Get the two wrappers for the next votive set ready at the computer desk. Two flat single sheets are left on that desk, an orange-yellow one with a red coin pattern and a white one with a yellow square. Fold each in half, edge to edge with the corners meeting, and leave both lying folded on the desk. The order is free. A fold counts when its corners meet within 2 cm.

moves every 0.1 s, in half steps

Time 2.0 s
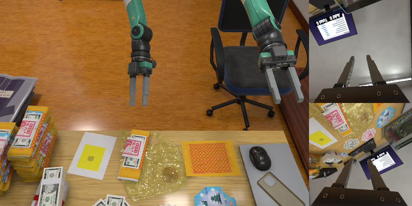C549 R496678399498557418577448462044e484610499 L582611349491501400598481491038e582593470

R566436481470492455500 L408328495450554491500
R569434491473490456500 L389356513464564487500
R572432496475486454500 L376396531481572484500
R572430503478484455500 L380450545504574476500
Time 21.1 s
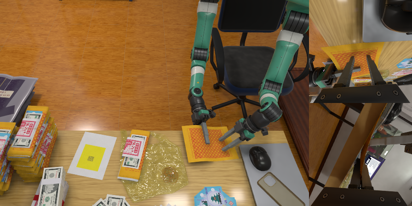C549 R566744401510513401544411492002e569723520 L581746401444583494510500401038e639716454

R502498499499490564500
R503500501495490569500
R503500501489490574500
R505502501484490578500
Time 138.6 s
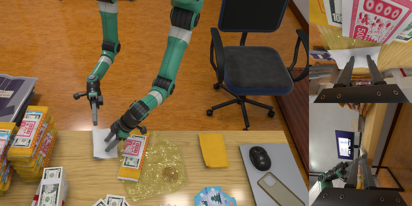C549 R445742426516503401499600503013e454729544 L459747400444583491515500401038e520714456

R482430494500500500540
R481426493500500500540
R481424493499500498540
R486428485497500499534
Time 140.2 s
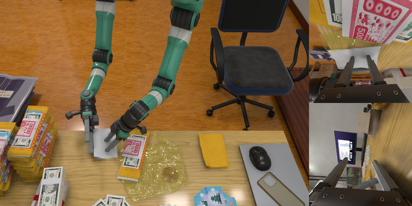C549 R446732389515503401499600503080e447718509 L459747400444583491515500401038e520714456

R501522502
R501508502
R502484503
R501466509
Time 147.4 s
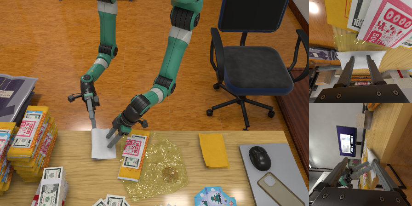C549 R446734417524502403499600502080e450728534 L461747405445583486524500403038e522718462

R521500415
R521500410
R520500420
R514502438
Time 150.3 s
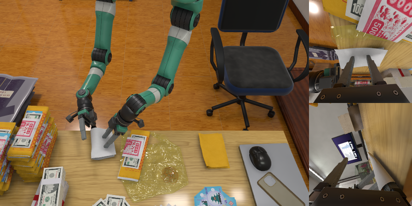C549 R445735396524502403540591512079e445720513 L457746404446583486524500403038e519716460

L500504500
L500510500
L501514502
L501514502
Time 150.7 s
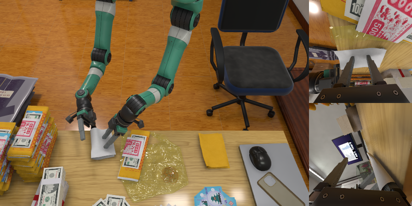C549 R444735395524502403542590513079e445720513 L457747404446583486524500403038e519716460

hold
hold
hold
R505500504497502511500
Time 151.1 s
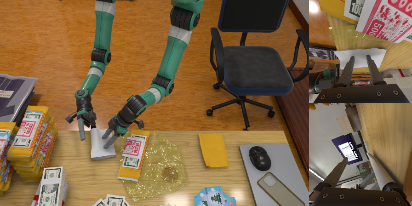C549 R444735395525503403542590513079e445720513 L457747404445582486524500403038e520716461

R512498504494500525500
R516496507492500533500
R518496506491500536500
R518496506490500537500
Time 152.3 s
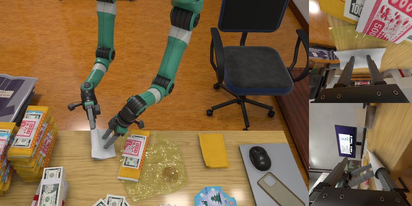C549 R447734407524503403499600503080e448725524 L457747404445583486524500403038e519716461

R478500600 L496508500
R478500602 L491508501
R477500598 L490508499
R483498569 L491508501
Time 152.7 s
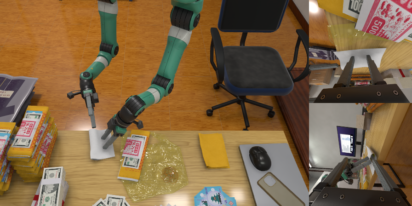C549 R443734425524503403499600503080e451728539 L456747403445583486524500403038e519716460

hold
R498498508
R500500500500500500500
hold
hold
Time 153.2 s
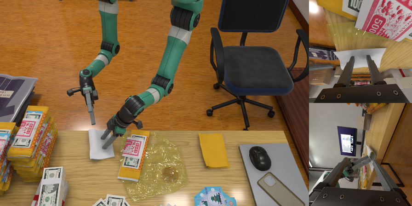C549 R443734427524503403499600503080e452729542 L456747403446583486524500403038e519716460

R489460497
R481426488
R486428454
R502462419503500501500
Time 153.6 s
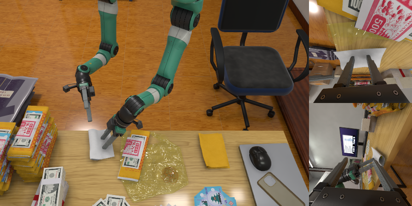C549 R441724423524503403499600503080e451728540 L455747403445583486524500403038e519716460

R517492394505500501500
R522500386505500501500
R522506389505500501500
R522510393505500501500
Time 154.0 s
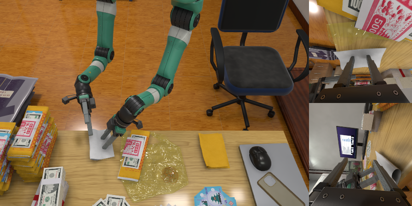C549 R445724403525506403499600505080e447725524 L455747403446583486524500403038e519716460

R520514406505500501500
R518520417505502501500
R513524424505502501500
R511526430507502503500 L499506503
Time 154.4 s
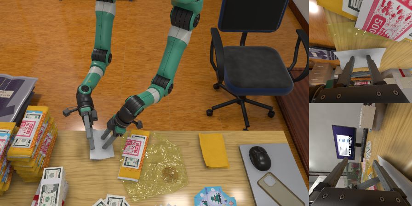C549 R448727389524508403498600508080e446718510 L455747403446583486524500403038e519716460

R508532448505500501500
R505538469
R500540488
R495532496
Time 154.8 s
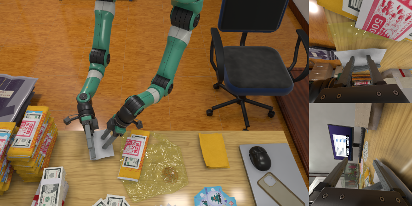C549 R449733383524510403498600510079e445712501 L455747403446583486524500403038e518716460

R490524499
R487514498
R485508498
R482506497
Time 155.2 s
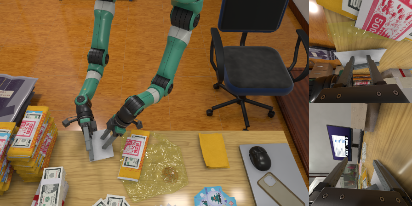C549 R447735382524510403498599510079e444710499 L455747403445583486524500403038e518716460

R483508499
R486508499
hold
R494504501
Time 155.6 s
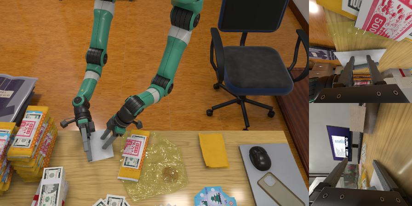C549 R445736382525510404498600510079e442709497 L455747403445583486524500403038e518716460

R497494507
R498482513
R504476530497500502500
R510474548493500500500
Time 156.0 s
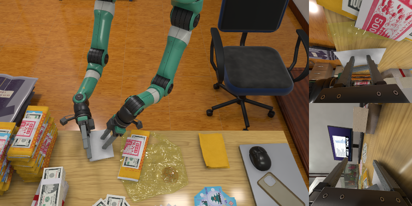C549 R445733384524510403498600509080e443712501 L455747403445583486524500403038e518716460

R513480564489500497500
R516482572486500497500
R512496558489500497500
R505510539
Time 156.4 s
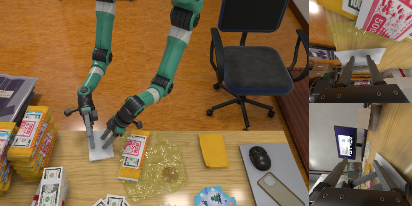C549 R447731395524503403499600503080e446720513 L455747403445583486524500403038e518716460

R499520517
R494520506
R491516501
R487510498 L501506502
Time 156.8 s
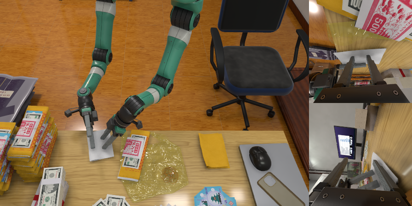C549 R446734396524502403499600502080e446721515 L455747403445583486524500403038e518716460

R485506498
R482504497
R482504497
R484504496
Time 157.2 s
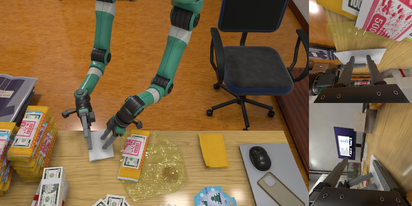C549 R443735396524502403499600502080e444720513 L455747403445583486524500403038e518716460

R486506497
R489508497
hold
hold
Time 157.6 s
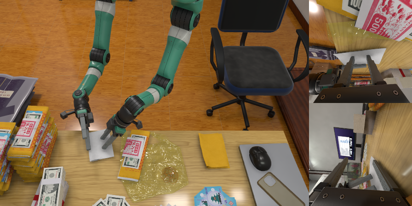C549 R442735395525502403500600502078e443719512 L455747403445583486524500403038e518716460

hold
R495488503
R493470511 L501506502
R488456535 L500506493
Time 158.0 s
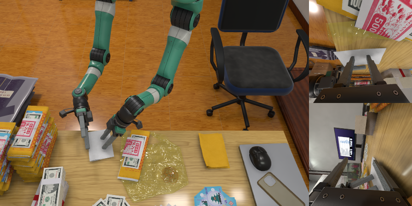C549 R441732396524503403500600503080e443719512 L455747403445583486524500403038e518716460

R486456562 L498506485
R482464590 L498506478
R481472607 L497504476
R481478619 L499498482
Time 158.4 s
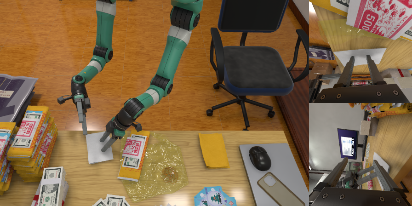C549 R437726411524503403499600503080e445725525 L455747400445583487524500403038e518714458

R484484617 L499490491
R490490583 L501480497
R495494543 L499472498
L499462498499500503500
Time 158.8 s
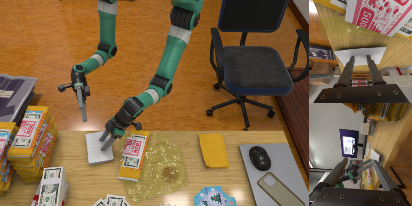C549 R435725424524503403499600503080e449728537 L455744399446583486524500403038e517713456

L499454498
R500500500 L500450500499500505500
L500454500499500505500
L502468499
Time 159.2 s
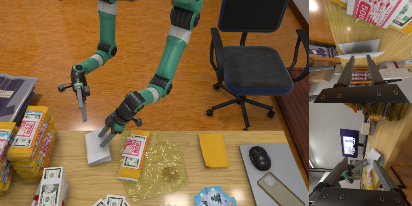C549 R435724424524503403499600502080e449728537 L455736399443581486524500403038e517711454

hold
L500494500
hold
hold
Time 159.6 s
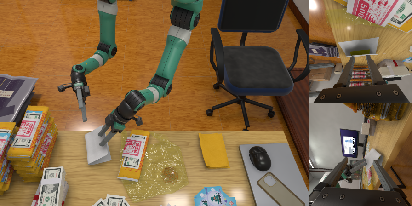C549 R435725424524503403499600502080e449728537 L455734399443581486524500403038e517711454

L514486503500496500500
R502498496 L530474507500492500500
R511490475500496500500 L542480512501492497500
R518482449500492500500 L543502514
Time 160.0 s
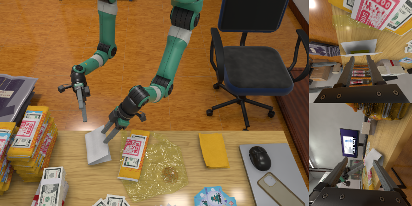C549 R436724422525503403499600502080e449728537 L460731401444581484528500404038e518712454

R526480419 L529532508501498495500
R528484404 L510552501501500495500
R532494394 L489560497
R533498391 L478560495
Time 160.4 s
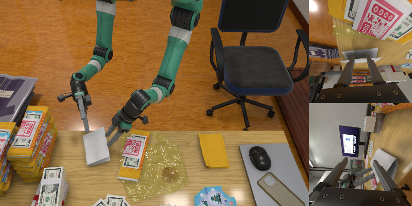C549 R441721406528502404499600502080e445725524 L461739401446583484528500404038e520715457

R531498390 L477550493
R531498397 L481542495
R522500428 L488532496
R512502462 L493526500
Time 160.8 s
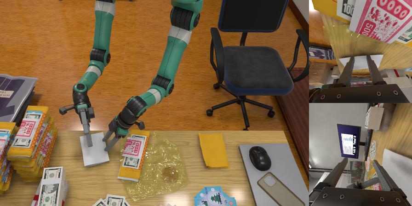C549 R446721390528502404499600502080e444718509 L458746400446583484528500404038e519715458

L497516499
R500502500
hold
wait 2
L500494500
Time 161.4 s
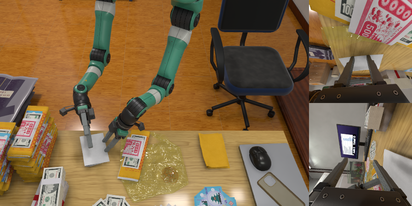C549 R447721389528503404499600502080e444717508 L458747400446583484528500404038e519715459

L500480500
L498458501
L497442499
L497432499
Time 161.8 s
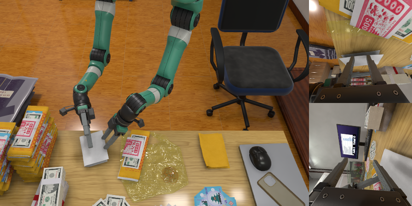C549 R447721390528503404499600502080e444717508 L457740400446583484528500404038e518714457

L496428498
L497426499501500502500
L500430500499500503500
L500450500
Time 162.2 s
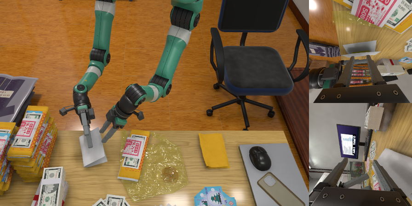C549 R447721389528502404499600502080e444717508 L457728400446582484528500404038e516710453

hold
hold
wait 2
R500498500 L500500500
Re500510500 Le499506494
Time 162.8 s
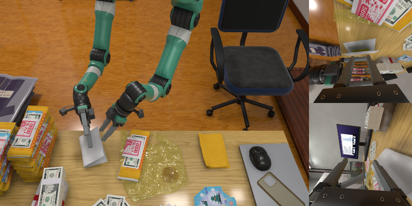C549 R447721390528503404499600502080e444717508 L457726400445582484528499404038e515709452

R500498500e500522500 L500498500e497512490
Re499532498 Le493518485
Re499536498 L500498500501500502500e492520484
Re499534498 L500500500e493520485
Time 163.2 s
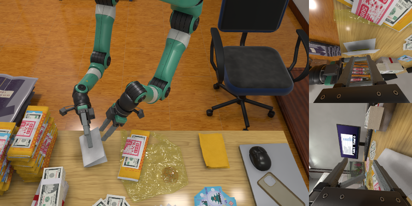C549 R447721390528503404499600503080e444721508 L457726400445582484528500404038e514712450

R500500500e499528498 Le494516487
hold
hold
hold
L500502500
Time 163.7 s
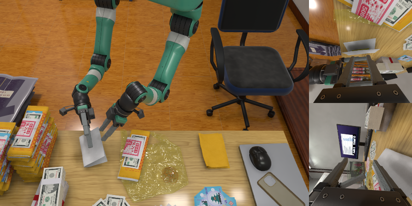C549 R447721390528503404499600502080e444725508 L457726400445582484528500404038e514714449

hold
hold
L511518503499492498500
R501500497500498500500 L518536506501488497500
R503502489500496500500 L516558507501488497500
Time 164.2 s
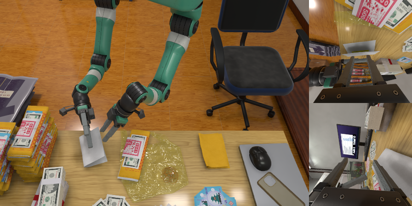C549 R447721389528503404499600502080e444725508 L458729400446582482531500405038e515716451

R505504478500492500500 L504568502501494497500
R507506470500490500500 L488570496501498497500
R506504468500490500500 L478566490
R504504479 L469554488
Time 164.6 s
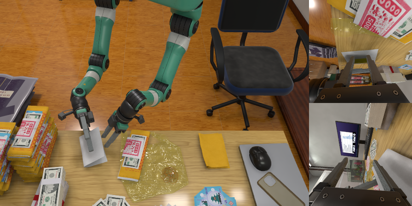C549 R448722385533502406499600502080e442721503 L458740400448583481534500406038e516720455

R503504489 L468544489
R501514497 L474534492
R500526500 L485526495
R500536500 L493516497
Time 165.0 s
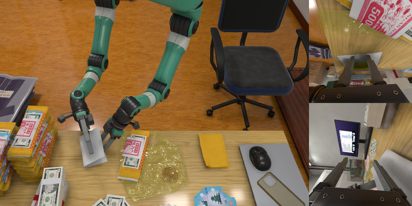C549 R448724384534502406499600502080e442720501 L453747398448583481534500406038e515720456

R500540500 L497508499
R500538500
R498534501
R498530501
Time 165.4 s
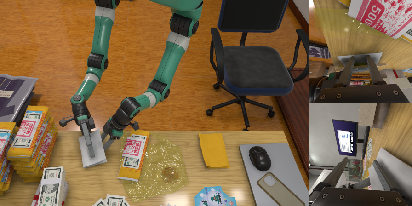C549 R448730384534502406499600502080e442719500 L453747398447583481534500406038e515720456

R498528501500500500500
R500526500
R500520500
R500512500
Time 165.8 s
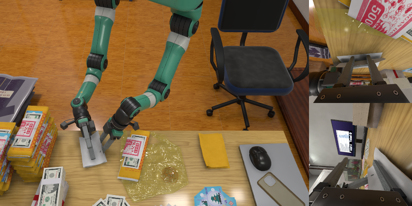C549 R448735384534502406499600502079e441718499 L453747398447583481534500406038e515720456

hold
R496506500
R493506500
R487506498
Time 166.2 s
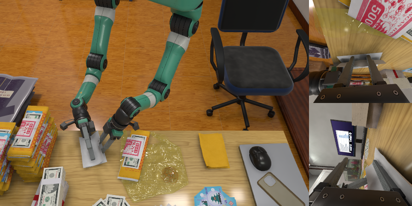C549 R448735383534502406500600502079e441717498 L453747398447583481534500406038e515720456

R486504497
R485504498
R482504497
R483504499
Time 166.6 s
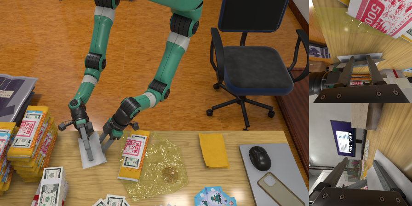C549 R446735382534502406500600502079e440716497 L453747398447583481534500406038e515720456

R483504499
R486504499
hold
hold
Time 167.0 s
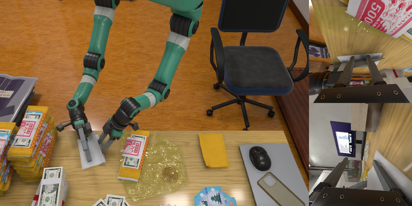C549 R444735382534502406501600503079e439714495 L452747398447582480534500406038e515720456

hold
hold
R494496506
R493488511
R485476530
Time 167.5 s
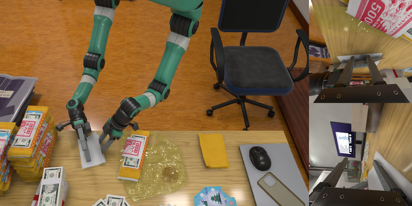C549 R443734382534503406500600503080e439715496 L452747398447582481534500406038e515720456

R477464551
R468462578
R460462597
R461470610
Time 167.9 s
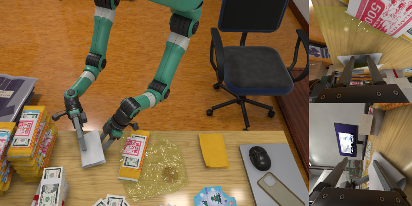C549 R438728393534503406499600503080e439724508 L452747398447583481534500406038e515720456

R465480617
R473492622
R482500616
R490502583
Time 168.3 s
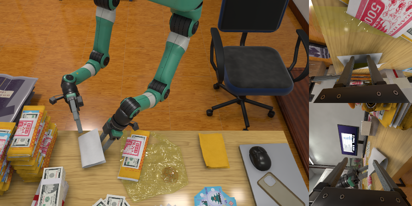C549 R432726413533503406499600503080e441732524 L452747398447583481534500406038e515720456

R498502543500498500500
hold
hold
hold
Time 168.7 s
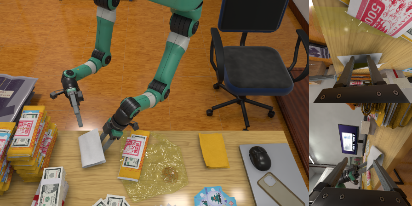C549 R432726418534503406499600503080e442733528 L452747398447583481534500406038e515720456

R512508504500502500500 L512508504501502497500
R525516506500504500500 L520508506501504497500
R536522509500506500500 L530508507501506497500
R538524509500508500500 L536508509501506497500
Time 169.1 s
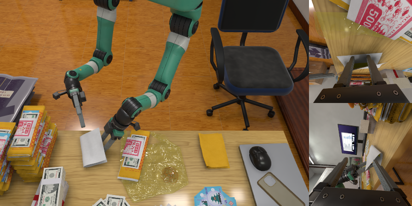C549 R435728419532503405499600503080e444734530 L454747398447583482532500405038e516720456

R537524510500508500500 L535508507502506499500
R537524510500508500500 L530508507502506499500
R537524510500508500500 L523508507501506497500
R537522503500506500500
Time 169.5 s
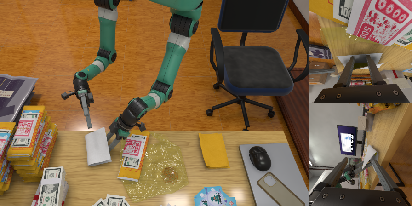C549 R441732420527503404499600503080e449736535 L459747399446582484529500404038e519722456

R533516473500504500500
R529510436
R527502402
R527500386
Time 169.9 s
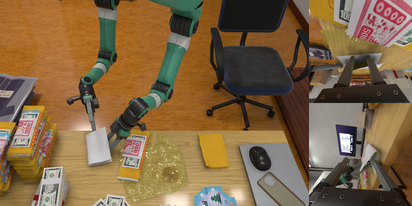C549 R446734412526503403499600503080e449735530 L459747399446583484528500404038e519722456

R526502381
R524502385
R506502410
R487500440
